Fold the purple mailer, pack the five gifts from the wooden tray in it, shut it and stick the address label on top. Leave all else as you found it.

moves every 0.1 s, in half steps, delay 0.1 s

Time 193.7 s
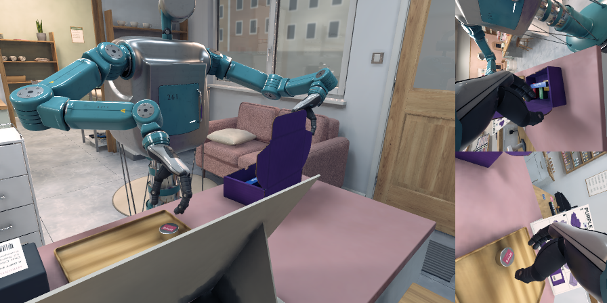C518 R465584405481593468587500450061t515508624i521585626m504585626e380533432 L568562499509582443599496511036t515479624i521427625m504427625e551532584

R500552500t500494500i500507500m500506500e505514504
R500560500
R502556501
R502552501
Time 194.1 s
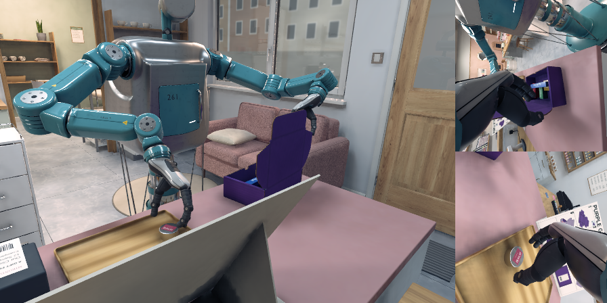C518 R465595405481593468587500450073t515503625i521591626m504591626e381537434 L568562499509582443599496511036t515479624i521427625m504427625e551532584

R500546500
R500528500498500499500
hold
hold
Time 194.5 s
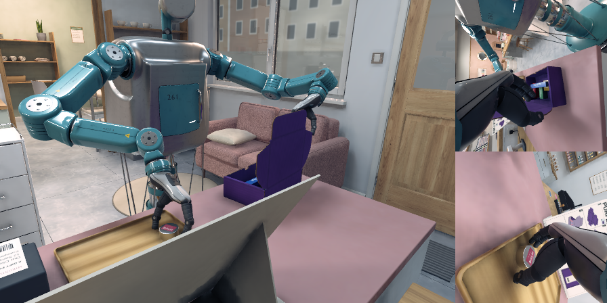C518 R465601405481593467586500450074t515502624i521591626m504591626e382539435 L568562499509582443599496511036t515479624i521427625m504427625e551532584

Rt500502500i500499500m500497500
Rt500505500i500497500m500495500
Rm500495500
Rt500504500i500497500m500495500
Rt500504500i500497500m500495500
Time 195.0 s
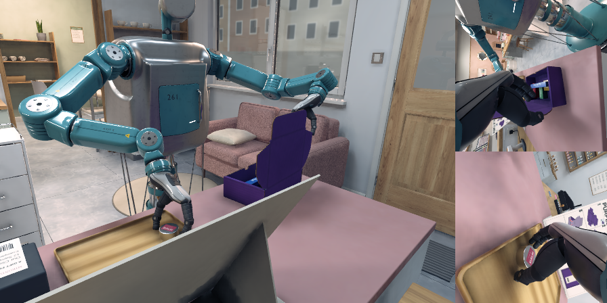C518 R465601405481593467587500450066t515506624i521590626m504586626e382540435 L568562499509582443599496511036t515479624i521427625m504427625e551532584

Rt500504500i500497500m500495500
Rt500504500i500497500m500495500
Rt500504500i500496500m500495500
Rt500504500m500495500
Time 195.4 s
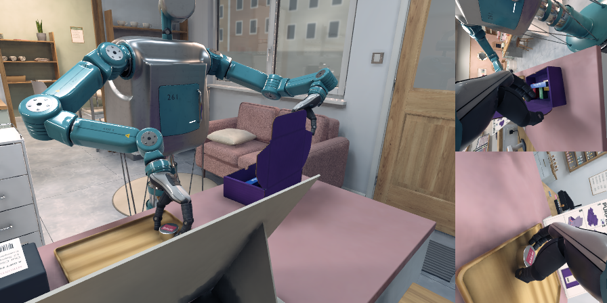C518 R465601405481593467587500450059t515510625i521588626m504581626e382540435 L568562499509582443599496511036t515479624i521427625m504427625e551532584

Rt500504500i500496500m500495500
Rt500504500i500496500m500495500
Rt500504500i500496500m500494500
Rt500504500i500496500m500494500
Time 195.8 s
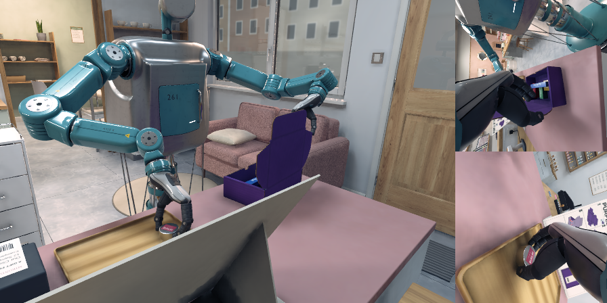C518 R465601405481593467587499450049t515515625i521584626m504574626e382539435 L568562499509582443599496511036t515479624i521427625m504427625e551532584

Rt500499500i501495500m500500499
hold
Ri500495500
Ri500495500
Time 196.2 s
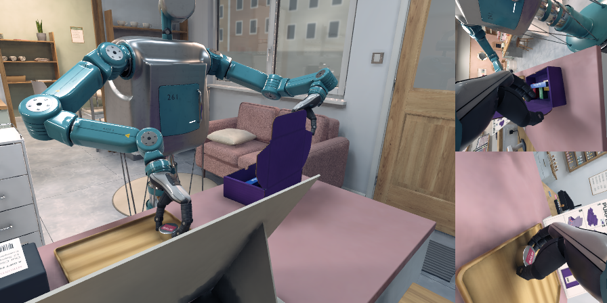C518 R465601405481593467586499450047t515514625i521580626m504573625e382539435 L568562499509582443599496511036t515479624i521427625m504427625e551532584

Ri500495500
Ri500494500
Ri500494500
Ri500494500
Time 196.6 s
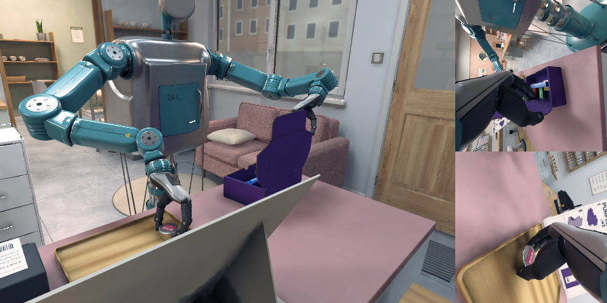C518 R465601405482593467586499450046t515514625i521576626m504574625e382539435 L568562499509582443599496511036t515479624i521427625m504427625e551532584

Rt500502500i500498500
Rt500510499i500494499m500498500
Rt501519497i500489497m500495499
Rt501522495i500485496m500494498
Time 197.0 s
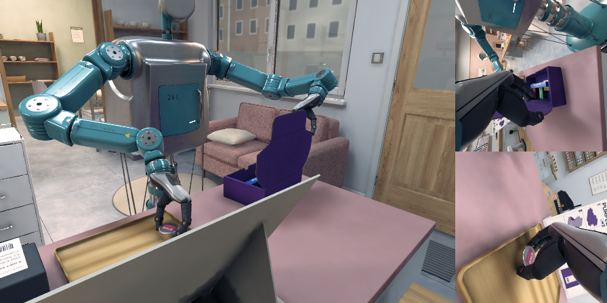C518 R465601405482593467587499450042t515516624i521574626m504573625e382539435 L568562499509582443599496511036t515479624i521427625m504427625e551532584

Rt502521496
Rt502521496i500484497m500493499
Rm500493499
hold
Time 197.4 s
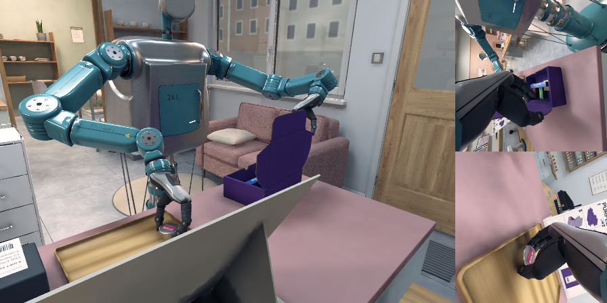C518 R465601405482593467586499450040t515517624i521573626m504572625e382539435 L568562499509582443599496511036t515479624i521427625m504427625e551532584

R500498500
R500472500
R500440500500498500500t502518497i499486497
R502410501500486500500t501515498i499488498m500495499
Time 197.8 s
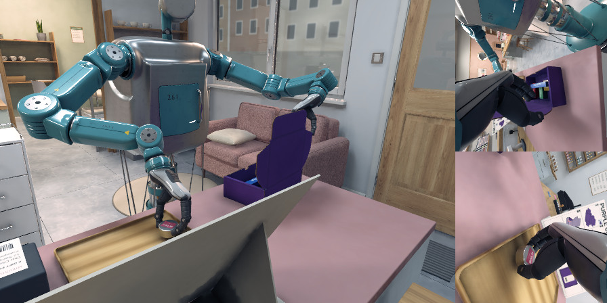C518 R465595405482593467587500450040t515517624i521573626m504572625e381537434 L568562499509582443599496511036t515479624i521427625m504427625e551532584

R508398507500470500500
R538422530502458501500t501517497i500488497
R570456556502452501500t502520496i500487496m500495498
R593482569500450500500t502522496i500486496m500494498e558514490
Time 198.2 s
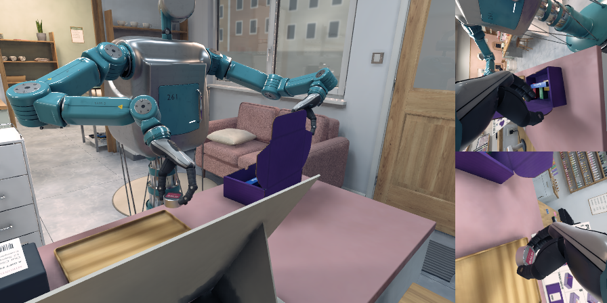C518 R471580409490593464596500472041t515516624i521572626m504571625e379530432 L567562499509582443599496511036t515479624i521427625m504427625e551532584

R596492572500450500500t502516498i499489498m500496499
R596496572500448500500
R595498574500448500500t502519497i499488498
R595498574501450498500t501517497
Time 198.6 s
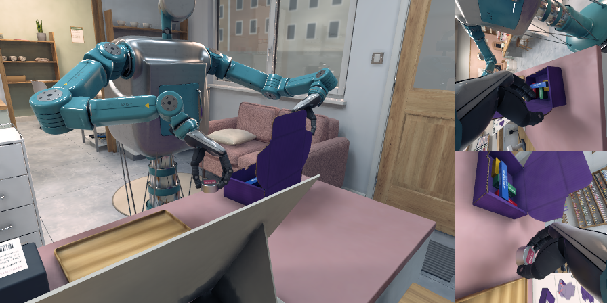C518 R492578425503593462600500510041t516516625i521573626m504571625e393534430 L568562499509582443599496511036t515479624i521427625m504427625e551531584

R595498576501450498500t501519496i500486497m500495498
R591498579500448500500t501521496i500485497m500494498
R589500580500448500500t501522495i499484496
R585504583500448500500
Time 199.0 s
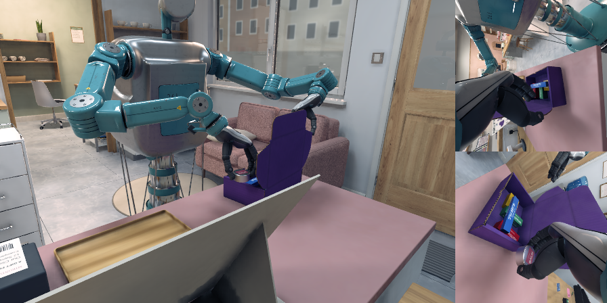C518 R515578444518593467586501551040t515517624i521573626m504571625e416537433 L568562499509582443599496511036t515479624i521427625m504427625e551531584

R581506584501450498500
R567522570501458498500
R552538548500470500500
R529548524500484500500
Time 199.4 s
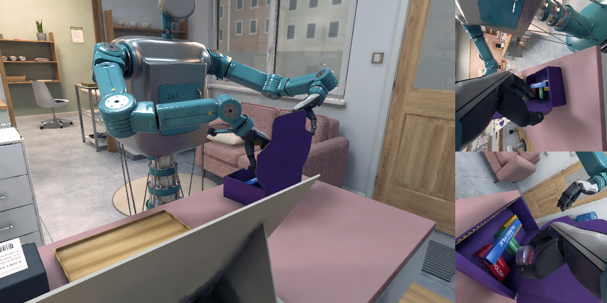C518 R530583459528593475567500575040t515517624i520573626m504571625e433539439 L568562499509582443599496511036t515479624i521427625m504427625e551531584

R510550506e510514513
R501546498501498498500t501519497i500487497
R501536498t501515498i500489498m501496499
R500522500
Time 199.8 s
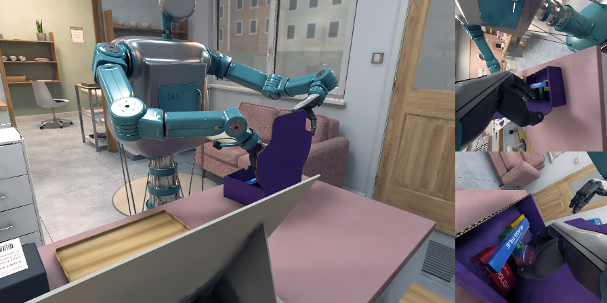C518 R532591460529593476564500576040t515517624i521573626m504571625e434541441 L568562499509582443599496511036t515479624i521427625m504427625e551532584

hold
hold
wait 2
Rt501512498i500492498m500497499 L501500496
R500496500t500504500i500497500m500499500 L500500494500502500500
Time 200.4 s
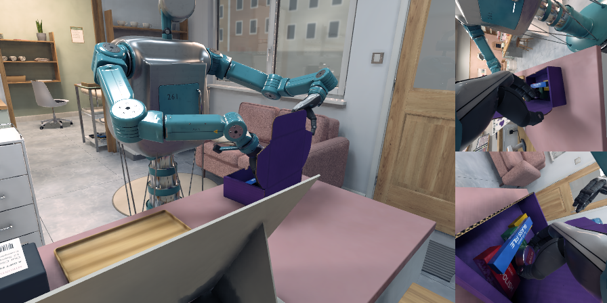C518 R532593460529593476564500576041t515516625i521573626m504571625e434542442 L568562499509582443599496511036t515479624i521427625m504427625e551531584

R498474499t500499500i500501500m500501500 L499500491
R494448500498498499500t500499500i500501500m500501500 L500500489
R477434504497484497500t500498500i500502500m500502500 L503500488
R455428506497470492500t500498500i500502500m500503500 L503500488
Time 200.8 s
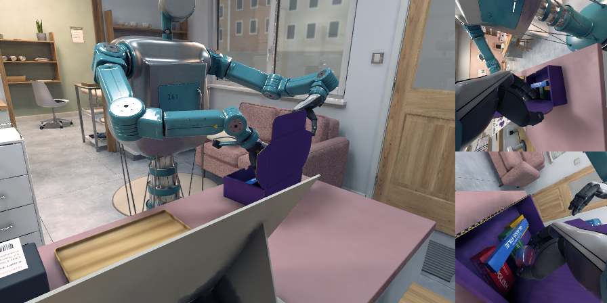C518 R531586460530592476563500578045t515514625i521575626m504573625e432539439 L568562497509582443599496510036t515479624i521427625m504427625e551531581

R438422495495462490500t500495500i500507500m500507500 L501498487
R432418477495458490500t500495500i500508500m500509500 L500498489
R449434439495456490500t500498500 L502500490
R472456403494456489500 L502502490
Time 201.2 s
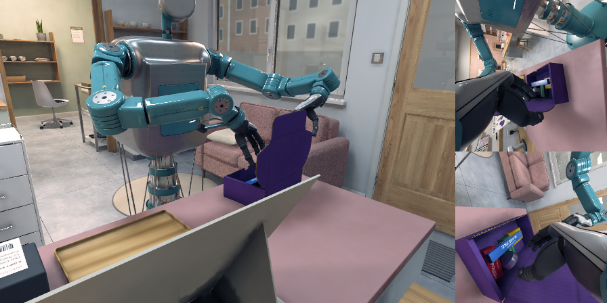C518 R520571458541589481542499591055t515510625i521581626m504579625e423534433 L568562495509582443599496510036t515479624i521427625m504427625e550530579

R487472387494456489500 L502500490
R493478392495458490500 L501500492
R495484414495458490500 L500500494
R496488438494460489500 L502500494
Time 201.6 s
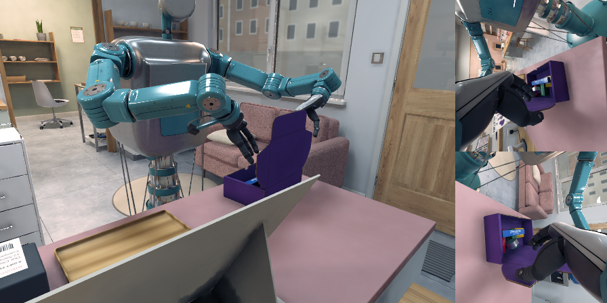C518 R516563435554584495508501600058t515510625i521583626m504583625e426528432 L568562493509582443599496510036t515479624i521427625m504427625e550530576

R500494468496474494500
hold
hold
hold
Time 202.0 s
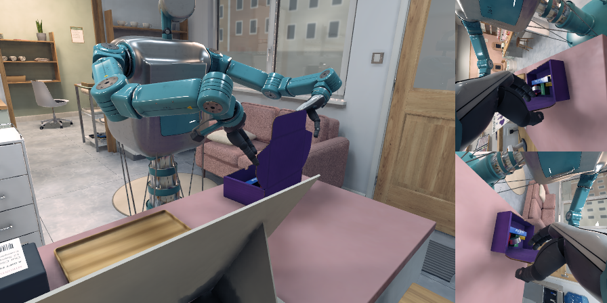C518 R516562429557582502492503600058t515510625i521583626m504583625e430526433 L569562492509582443599496510036t515479624i521427625m504427625e550530575

R479502522t500504500i500498500m500497500
R461502545500504500500t500509500i500492500m500492500e432520482 L500500500
R466506558503518499500t500512500i500489500m500489500e422522484
R485510559507536498500t500504500i500498500m500499500
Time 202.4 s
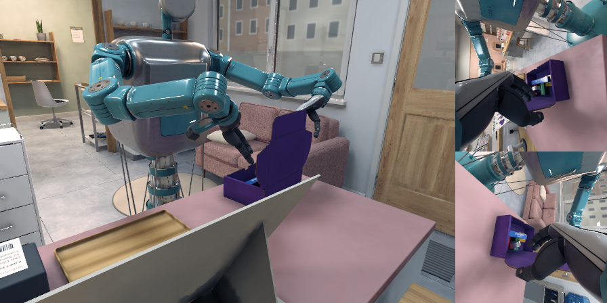C518 R512562434557582501493504600052t515513625i521581626m504580625e423528431 L569562492509582443599496510036t515479624i521427625m504427625e550530575

R504512551509548499500t501518497i500490498m500494499 L500500500
R514512540510556497500t500502500i500496500m500497500
R520510536512558498500t501508498i500491498m500495499
R521512534512558498500t502520494i499484496m500491498
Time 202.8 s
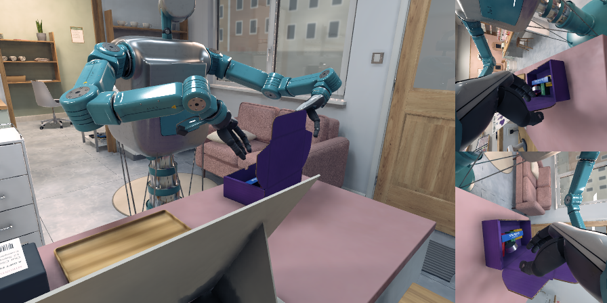C518 R512565445555582483532498595029t515526624i521570625m504571625e410533430 L568562492509582443599496510036t515479624i521427625m504427625e550530575

R523512535510558497500t500497500i500502500m500500501
R525512536510558495500t499491502m500502501
R525510536512558496500
R525510534512558498500
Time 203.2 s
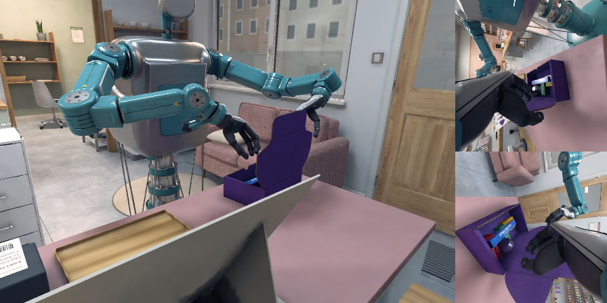C518 R516567451547583469564492576024t516529623i521567625m504569625e410536431 L568562492509582443599496510036t515479624i521427625m504427625e550530575

R526510532510560497500
R527510530510562497500
R525510529510562497500
R525510529510560497500
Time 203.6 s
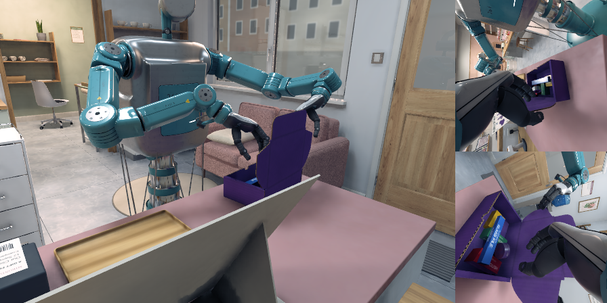C518 R521569458532585459590485541033t515523624i521571625m504571625e419546439 L568562492509582443599496510036t515479624i521427625m504427625e550530575

R525512529510560497500
R525516529509560499500
R523520524509558499500
R521526517508554501500
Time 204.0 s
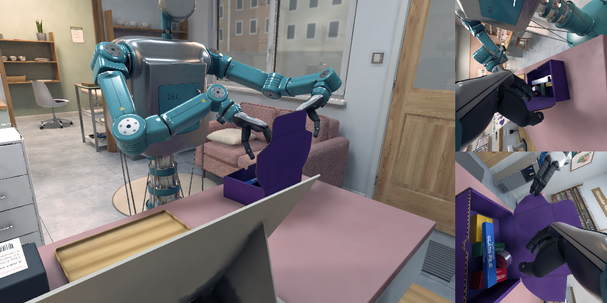C518 R525571464515588455598482497033t515523624i521571625m504571625e434555452 L568562492509582443599496510036t515479624i521427625m504427625e550530575

R516540504504534501500
R510550491500512500500
R504536491
R500514496500500500500
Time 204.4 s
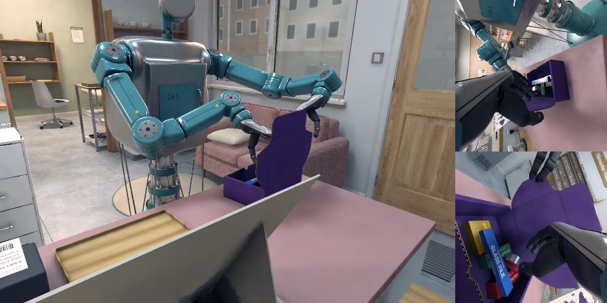C518 R528579465503590456594482471033t515523624i521571625m504571625e440558462 L568562492509582443599496510036t515479624i521427625m504427625e550530576

hold
hold
R502512494
R502524490
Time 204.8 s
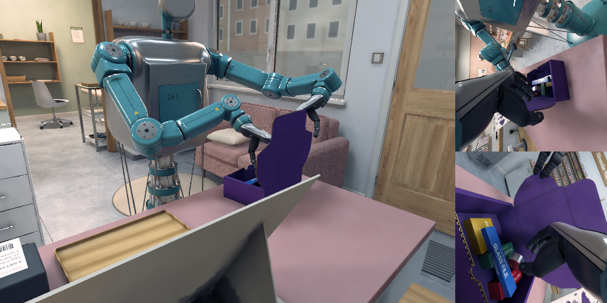C518 R528581465503590456594482471033t515523624i521571625m504571625e440559462 L568562492509582443599496510036t515479624i521427625m504427625e550530576

R501528487
R501528487
R501526487
R503524488502498501500
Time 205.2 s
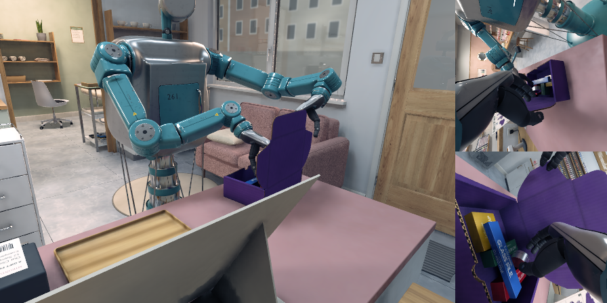C518 R529586462503590456594482471033t515523624i521571625m504571625e438560462 L568562492509582443599496510036t515479624i521427625m504427625e550530576

R501514492
R499506497500500500500
hold
Rt501497500
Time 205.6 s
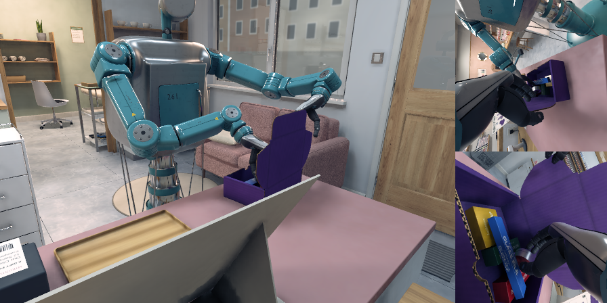C518 R529589461503590456594483471031t514525624i521571625m504571625e437560462 L568562492509582443599496510036t515479624i521427625m504427625e550530576

Rt501496501
Rt501503501i500497500m500496500
Rt501503501i500496500m500495500
Rt501503500i500496500m500495500
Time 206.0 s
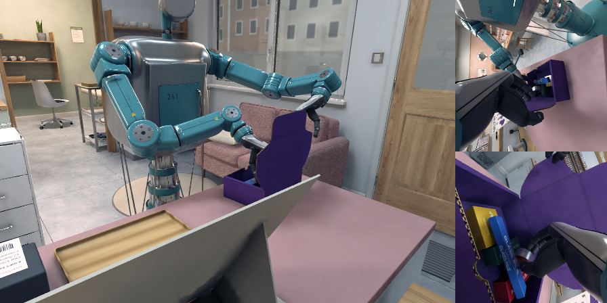C518 R529589461503590456594483471027t514527624i521570625m504569625e437560462 L568562492509582443599496510036t515479624i521427625m504427625e550530575

R500502500t501504500i500496500m500495500
Ri500496500m500495500
Ri500496500m500495500
Rt501498500i500496500m500501500
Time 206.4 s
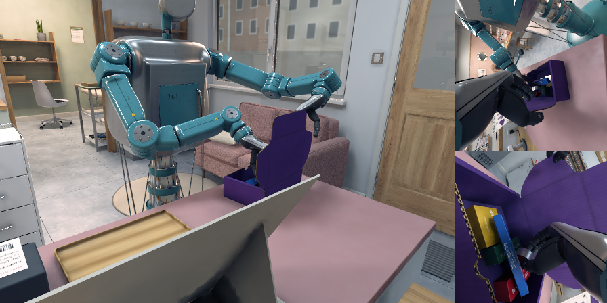C518 R529590461503590456594483471019t515531624i521565625m504564626e437560462 L568562492509582443599496510036t515479624i521427625m504427625e550530575

Rt501504499i500499500m500499499
Rt501509498i500497499m500497499
Rt502514496i500494498m500495498
hold
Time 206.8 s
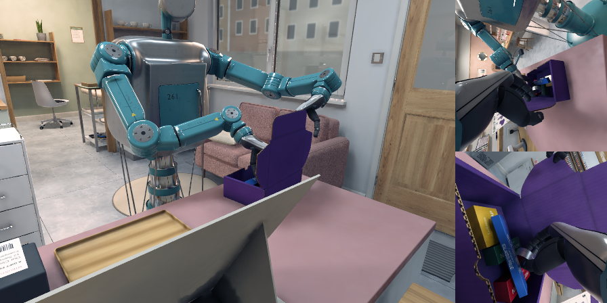C518 R529590461503590456594483471018t515531624i521564625m504564625e437560462 L568562492509582443599496510036t515479624i521427625m504427625e550530575

Ri499492497m500494498
hold
Rt501512497
hold
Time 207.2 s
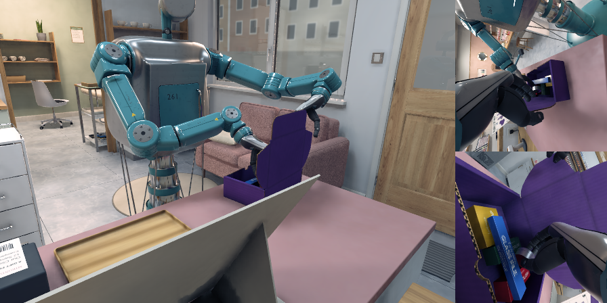C518 R529590461503590456594483471016t515532624i521563625m504563625e437561462 L568562492509582443599496510036t515479624i521427625m504427625e550530576

R500494504
R501476513500496500500e509490493
R505464521499484502500
R505472521500464504500
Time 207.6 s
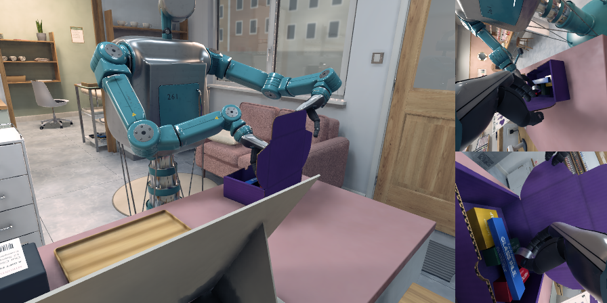C518 R529588462504590456595483472016t515532624i521563625m504563625e438560461 L568562492509582443599496510036t515479624i521427625m504427625e550530576

R507484520500448504500
R510486519500440504500
R515488521502440507500t500513496i500493498
R523492524500440506500
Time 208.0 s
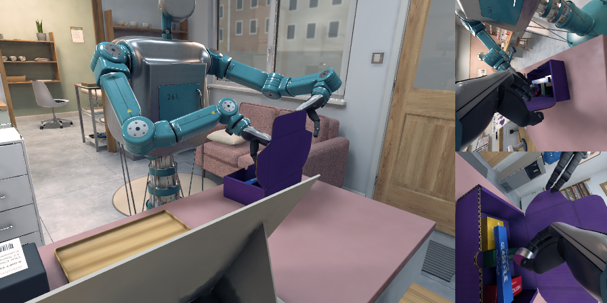C518 R531583467515590459599486506016t515532624i521563625m504562625e435556454 L568562492509582443599496510036t515479624i521427625m504427625e550530576

R529498524500438504500
R531502519500438504500
R531506514498440506500
R528510511498440506500
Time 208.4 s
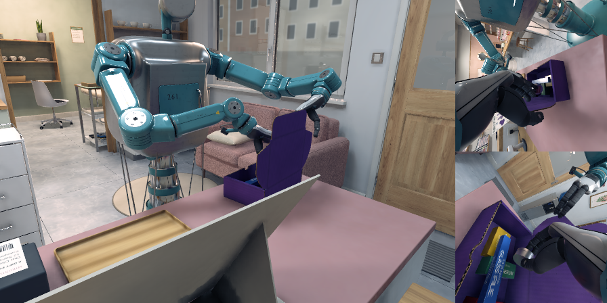C518 R538583472529591470584491553016t515532624i521563625m504563625e439546448 L568562492509582443599496510036t515479624i521427625m504427625e550530576

R526514506499448502500
R522528500500470500500
R517540496
R510538497500498500500
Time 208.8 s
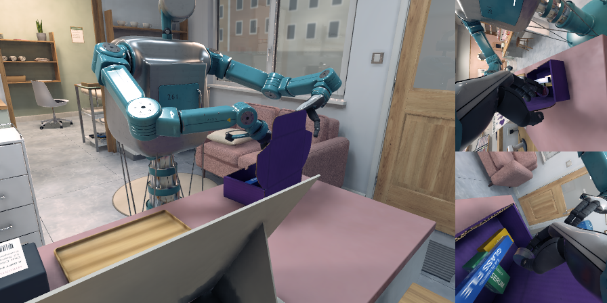C518 R543586474535591478565493576016t515532624i521563625m504563625e443542448 L568562492509582443599496510036t515479624i521427625m504427625e550530576

R503532497
R500530500
R500526500
R500514500
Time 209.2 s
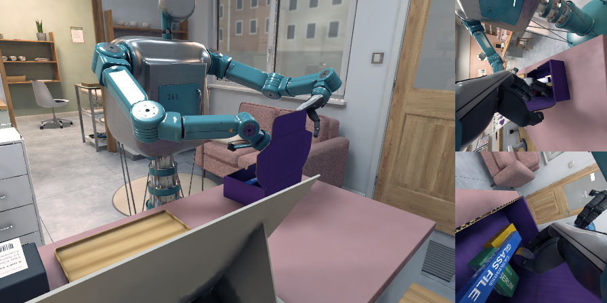C518 R544594473535591478564493576016t515532624i521563625m504563625e444545452 L568562492509582443599496510036t515479624i521427625m504427625e550530576

hold
R500500500
hold
Rt500508498i500496499m500497499
R500502500t500501500i500499500m500499500
R500504500t500499500i500501500m500501500
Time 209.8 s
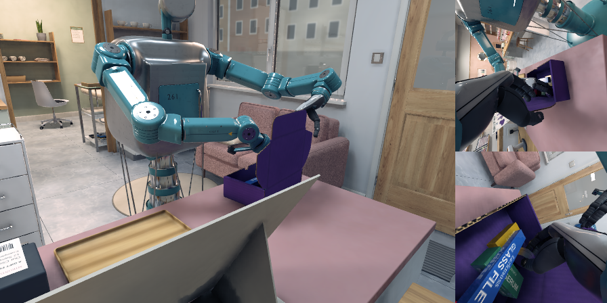C518 R544595473535591478564493576016t515532624i521564625m504563625e444546452 L568562492509582443599496510036t515479624i521427625m504427625e550530576

Rt500499500i500502500m500501500
Rt500498500i500502500m500502500
Rt500498500i500503500m500503500
R497492501t500494500i500505500m500506500
